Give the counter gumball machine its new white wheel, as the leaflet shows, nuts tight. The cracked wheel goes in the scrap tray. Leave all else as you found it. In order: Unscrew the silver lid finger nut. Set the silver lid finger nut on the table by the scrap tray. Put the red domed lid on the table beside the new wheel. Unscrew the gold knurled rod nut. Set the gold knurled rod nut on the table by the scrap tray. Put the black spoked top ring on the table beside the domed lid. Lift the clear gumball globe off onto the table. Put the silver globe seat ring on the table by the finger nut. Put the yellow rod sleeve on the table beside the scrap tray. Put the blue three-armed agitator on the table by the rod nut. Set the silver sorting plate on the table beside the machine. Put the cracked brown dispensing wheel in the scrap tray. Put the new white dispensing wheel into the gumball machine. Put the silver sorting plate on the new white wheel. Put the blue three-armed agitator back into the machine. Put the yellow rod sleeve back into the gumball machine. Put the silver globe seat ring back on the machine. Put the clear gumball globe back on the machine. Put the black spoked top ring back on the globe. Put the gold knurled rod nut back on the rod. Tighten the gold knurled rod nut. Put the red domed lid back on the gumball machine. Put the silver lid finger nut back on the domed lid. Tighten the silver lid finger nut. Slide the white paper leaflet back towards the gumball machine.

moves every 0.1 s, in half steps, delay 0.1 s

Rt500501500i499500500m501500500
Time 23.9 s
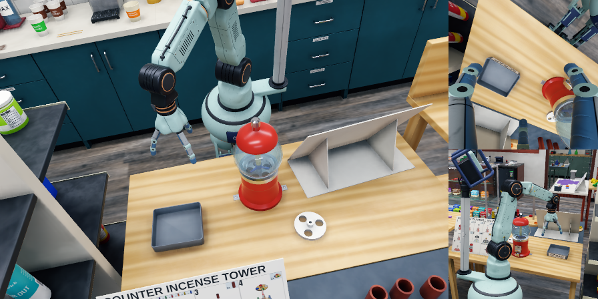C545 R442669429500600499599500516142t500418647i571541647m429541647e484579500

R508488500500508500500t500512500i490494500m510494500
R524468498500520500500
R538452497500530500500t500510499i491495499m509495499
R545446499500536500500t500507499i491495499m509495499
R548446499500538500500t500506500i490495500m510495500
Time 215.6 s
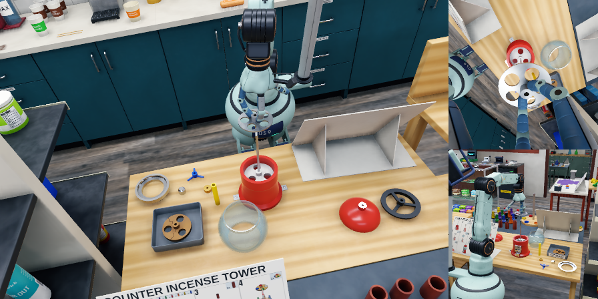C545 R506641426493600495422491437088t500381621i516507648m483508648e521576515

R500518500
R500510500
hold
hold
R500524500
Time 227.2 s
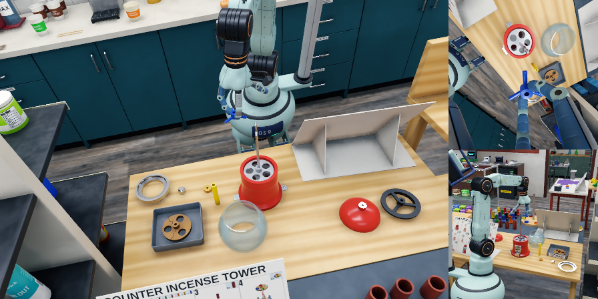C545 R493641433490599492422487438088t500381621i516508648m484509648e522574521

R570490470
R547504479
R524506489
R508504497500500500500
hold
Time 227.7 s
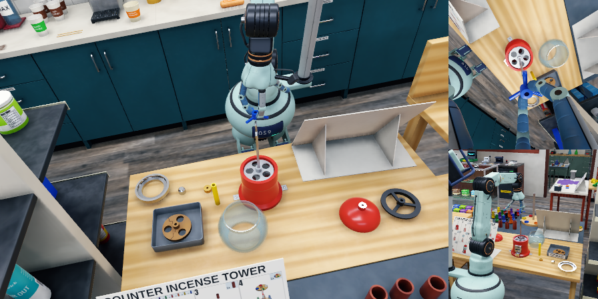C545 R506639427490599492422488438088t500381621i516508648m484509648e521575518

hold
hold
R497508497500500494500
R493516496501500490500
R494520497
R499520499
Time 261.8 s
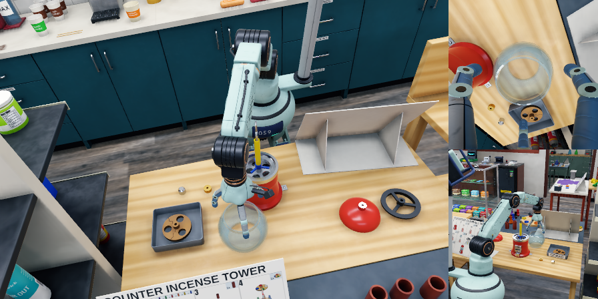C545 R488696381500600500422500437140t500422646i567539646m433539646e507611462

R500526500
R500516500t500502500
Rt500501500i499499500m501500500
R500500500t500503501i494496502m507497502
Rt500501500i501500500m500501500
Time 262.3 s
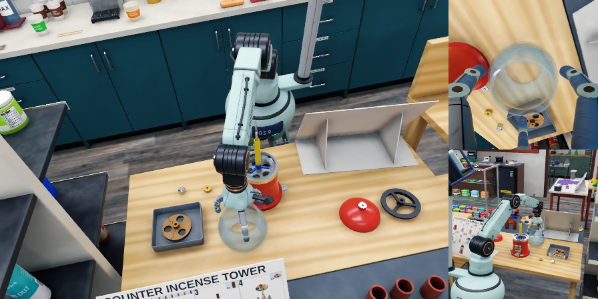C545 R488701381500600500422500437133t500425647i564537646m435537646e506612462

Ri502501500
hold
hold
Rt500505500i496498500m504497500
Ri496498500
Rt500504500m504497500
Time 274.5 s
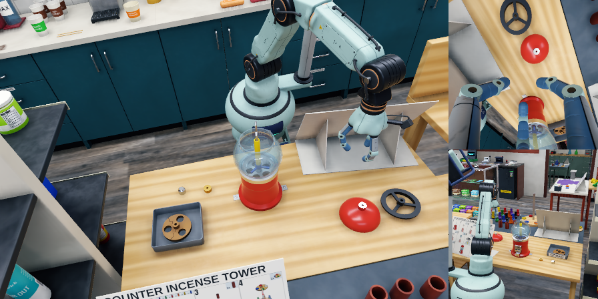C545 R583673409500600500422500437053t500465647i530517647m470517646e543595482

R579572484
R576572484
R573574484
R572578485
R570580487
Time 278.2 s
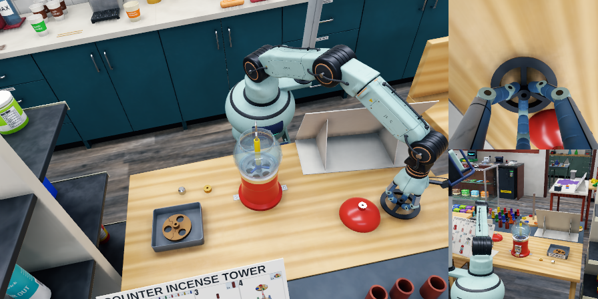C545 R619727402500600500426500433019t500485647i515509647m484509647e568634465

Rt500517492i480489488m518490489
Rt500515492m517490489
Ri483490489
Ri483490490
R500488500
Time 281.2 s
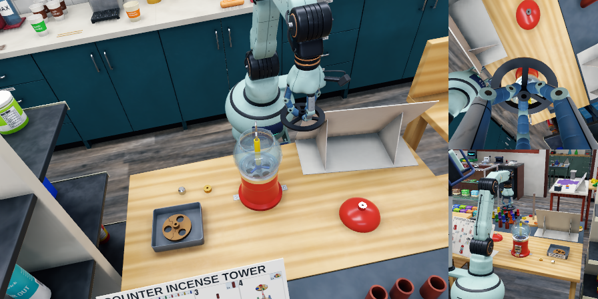C545 R534637419501600500422501437014t500487646i513508645m485509646e523579504

R393494520500502503500
R396504520499502501500
R410510517
R432516513t500519489i477487485m525485482
R461514507
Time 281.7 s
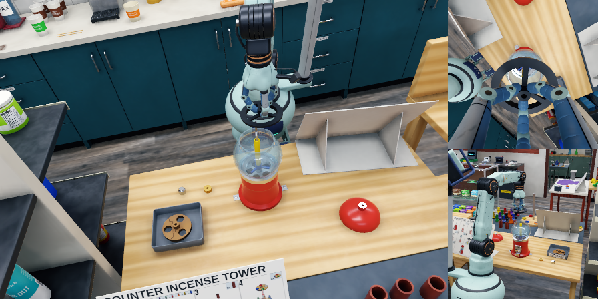C545 R506637425501600500421501439014t500487646i513508645m485509646e520577511

R483508503t500517491i480489488m522487485
Rt500515492i482490490m520488487
R501500499501502501500t500513493i484491491m518489489
R501500499
hold
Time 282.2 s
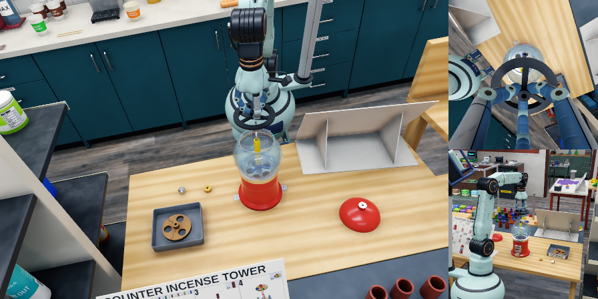C545 R504638425500600500420500439015t500487646i513508646m484508646e520577510

hold
hold
R503510500
R503520500500500497500
R503524500
R503524500501500499500
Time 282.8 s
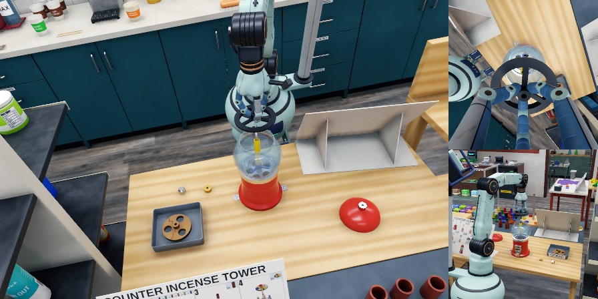C545 R505641425501600500420501439015t500487646i513508646m484508646e520577510

R501522501m519490488
R500518500
R500510500
hold
hold
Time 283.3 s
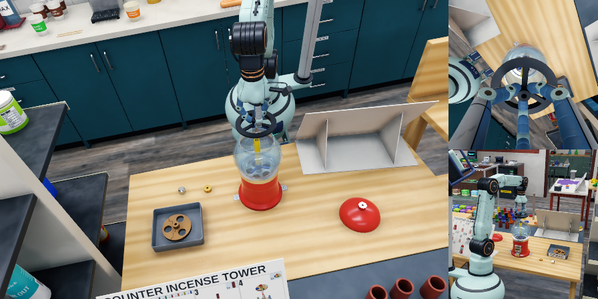C545 R505646425502600501420502439015t500487646i513508646m485509646e519577510

R500524500
R500548500
R500558500
R500558500t499515492i481489489m521488487
R500542500t499517490i479488486m524487484
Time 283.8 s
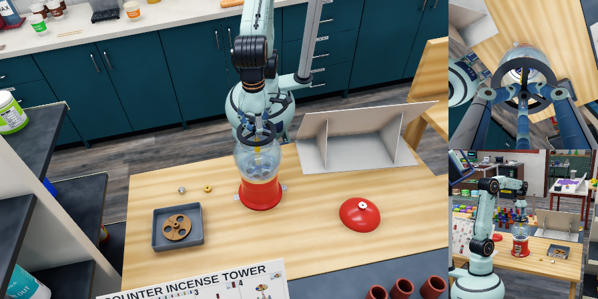C545 R505656425502600501420502439015t500487646i513508646m485509646e519577509

R500526500t499519489i477486484m526486482
R500518500t499517491i480488487m523487485
R500516500t499513493i484491491m519490488
R500510500t499513493
Rt499513493
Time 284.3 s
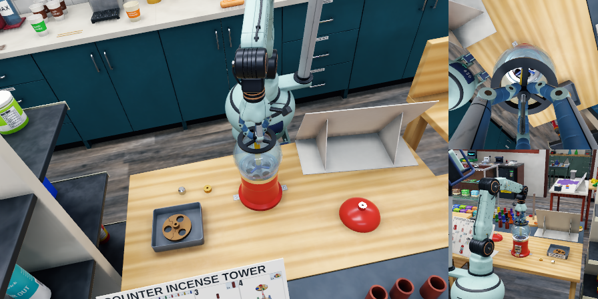C545 R505662425502600501420502439015t500487646i513508646m485509645e519578507

Rt499515492i482489489m521488487
Rt499517491i479488487m524487485
Rt499514493i483490490m519489489
Rt500505498i494497497m507496497
Rt500499500i501501500m499501500
Rt500497500i503502500m497502500
Rt500495500i504502500m496502500
Rt500485500i511505500m490506500
Rt500487500i509504501m492505501
Rt500492500m497502501
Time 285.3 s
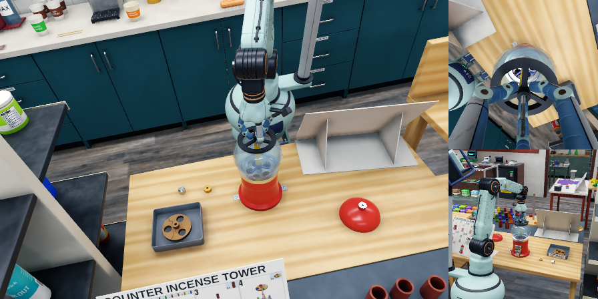C545 R505663425502600501420502439034t500476646i521512646m477513646e519578507

hold
R500498500
R500494500
R500472500
R500448500
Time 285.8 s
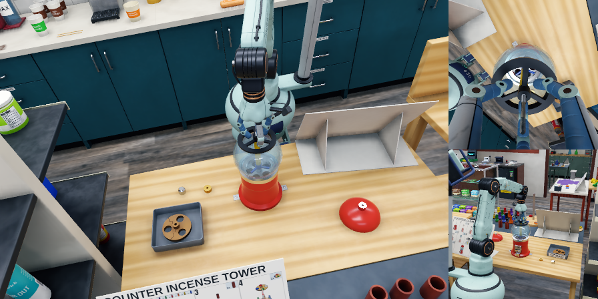C545 R505660425502600501420502439041t500471646i524514647m476514647e519578508

R500430500
R499422499
R499428499
R497440500501498499500
R483464503501494499500
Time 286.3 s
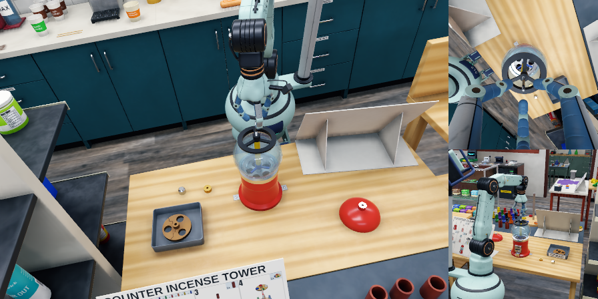C545 R505643425502600501421502439041t500471646i524514647m476514647e520577510

R462488505500488500500
R438516507500480500500
R421538511500472500500
R418558511500468500500
R423568512499468501500
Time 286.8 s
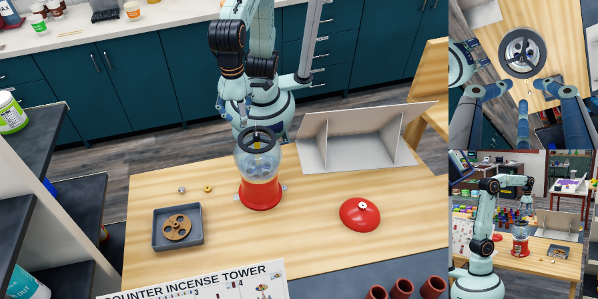C545 R488647428502600501435502424041t500471646i524514647m476514647e517578508

R430576511499468501500
R434580509499468501500
R439586509500470503500
R445588509500470503500
R449588507499468501500
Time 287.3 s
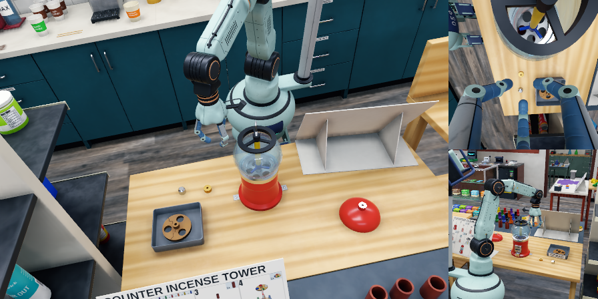C545 R471669430501600501460501409041t500471646i524514647m476514647e511580501

R452592507499468501500
R458596507499468501500
R461596507499468501500
R466596507499470501500
R470598505499470501500
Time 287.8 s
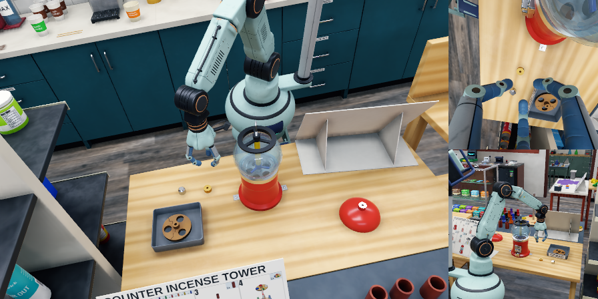C545 R459695432500600501488501401041t500471646i524514647m476514647e503586491

R475600504500468500500
R482596502500470500500
R490574502497478500500
R496550502497484500500
R499524501
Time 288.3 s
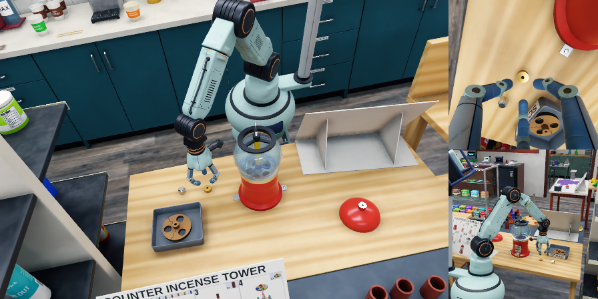C545 R455717433501600500512500401041t500471646i524514647m476514647e495595481

R501508501
hold
hold
hold
R500500497500484500500
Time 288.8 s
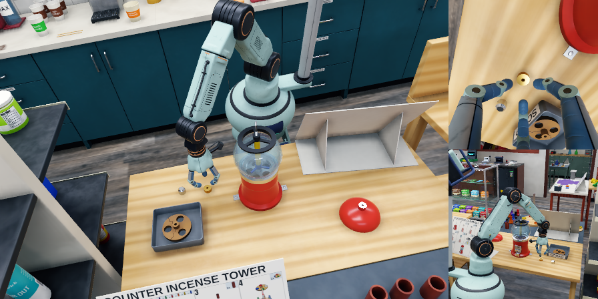C545 R455718433500600500513500401041t500471646i524514647m476514647e495595481

R500502500500468500500
R500502500500462500500
R500502500500462500500
R500502500500462500500
R500502500500462500500
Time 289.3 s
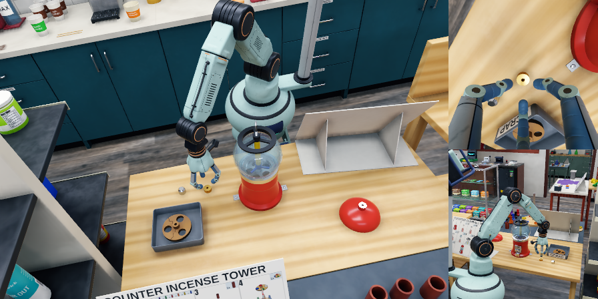C545 R455718433500600500544500410041t500471646i524514647m476514647e494596481

R500502500500462500500
R500502500500462500500
R500500500500464500500
R500500500499464499500
R500502500499462499500
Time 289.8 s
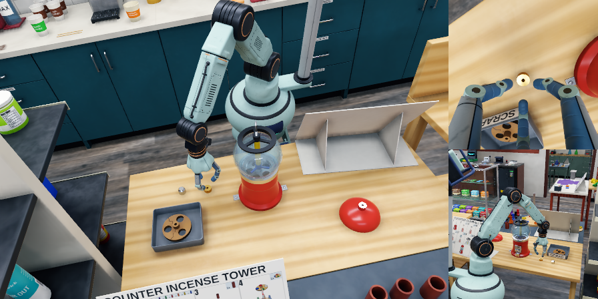C545 R455719433500600500573500431041t500471646i524514647m476514647e494596481

R500504500500462500500
R501508499500462500500
R500514500499464501500
R501528501500472500500
R501540501500484500500
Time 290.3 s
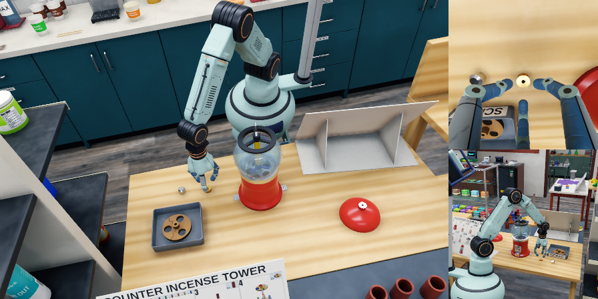C545 R455722433500600500591500459041t500471646i524514647m476514647e493597479

R500542500
R500536500500498500500
R500520500
hold
R500500500
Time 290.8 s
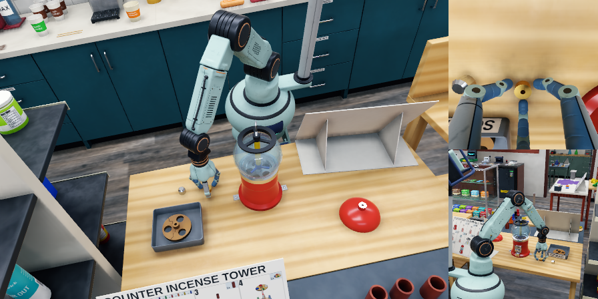C545 R455730433500600500592500462041t500471646i524514647m476514647e491601476

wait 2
Rt500505500i495498500m504497500
hold
Rt500505500i495497500m505497500
Rt500505500i495497500m505498500
Rt500505500i495497500m505498500
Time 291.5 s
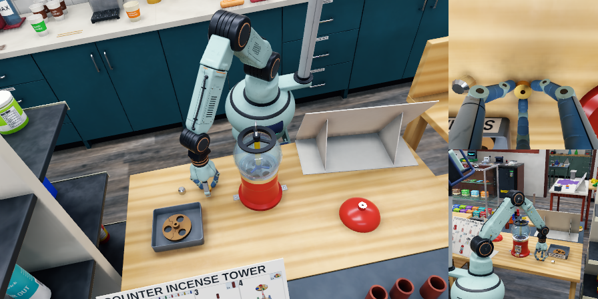C545 R455730433500600500592500462028t500477647i519511647m481511647e491601476

Rt500502500i495497500m505497500
Rt500503499i495497498m505497498
Rt500511495i486492492m514492492
Rt500518491i478487486m522488486
Rt500520490i476486484m523487485
R500486500
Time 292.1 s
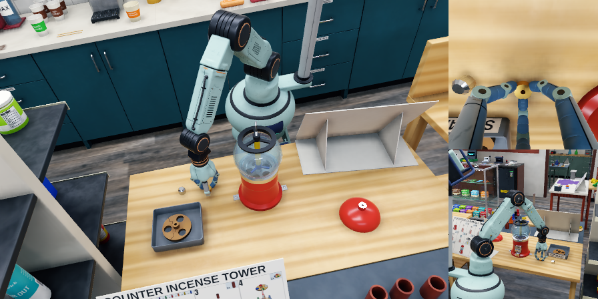C545 R455730433500600500592500462023t500480646i517510647m484509646e491601476

R500464500
R503440500500494500500t500518491m523489486
R506422500500480500500
R511410497500468500500
R517408497500464500500
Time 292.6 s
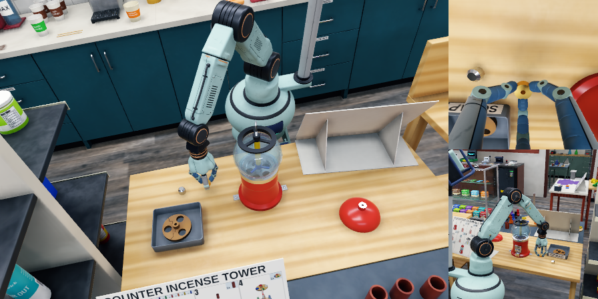C545 R456718433500600500595500468022t500480646i516510646m484509646e495595481

R523410497501462499500
R525412496501462499500
R527414495501462499500
R527414495500462500500
R530414495499462499500
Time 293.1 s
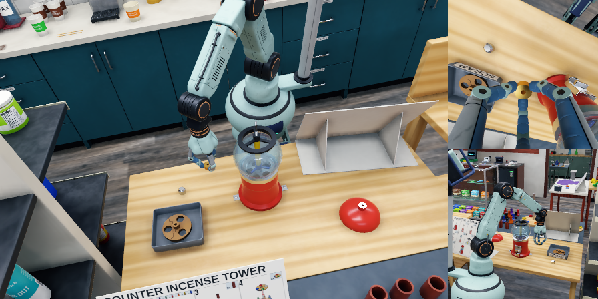C545 R462694432500600500600500503022t500480646i516510646m484509646e504585492

R534414496500462497500
R535416495501462499500
R537418493501462499500
R539418493500464500500
R542420493500464500500
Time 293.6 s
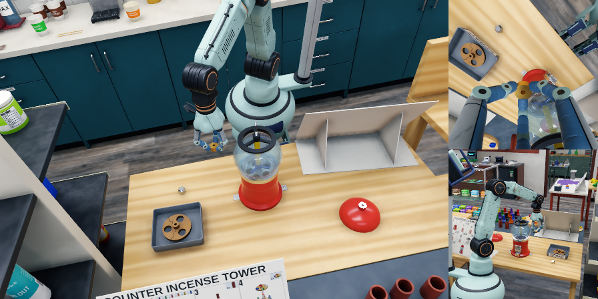C545 R472668430500600499591500541022t500480646i516510646m484509646e513579504

R546422492501462499500
R549424491501462499500i477485485m523489486
R555428491501462499500
R561430491501462499500
R566444491501464499500
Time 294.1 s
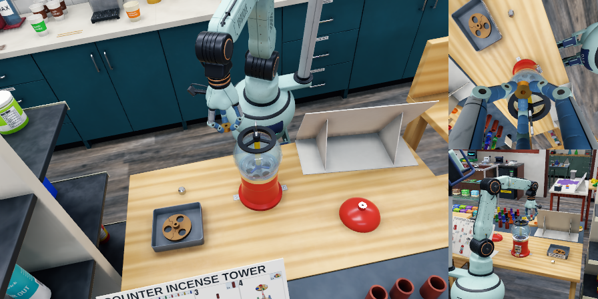C545 R484649428500600500574500568022t500480646i517509647m484509646e517578508

R573456489499464499500
R570474489499466499500
R558496491501472499500
R537508493501482499500
hold
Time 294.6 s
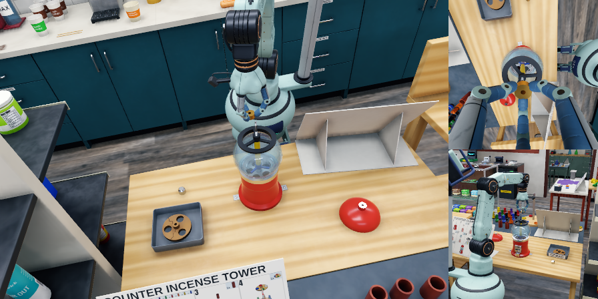C545 R503640426500600500547500588022t500480646i517509647m484509646e520577511

R503502500
hold
hold
hold
R500510500
R500522500
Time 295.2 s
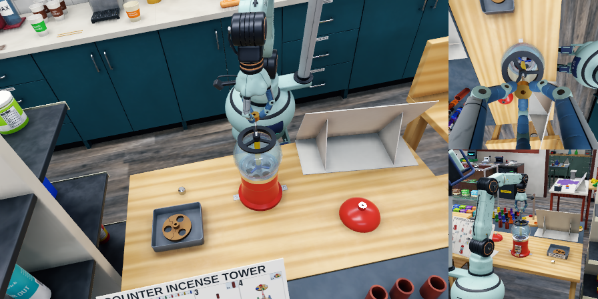C545 R504641426500600500546500589022t500480646i517509647m484509646e520577511

R500528500
R501524501
R500514500
hold
hold
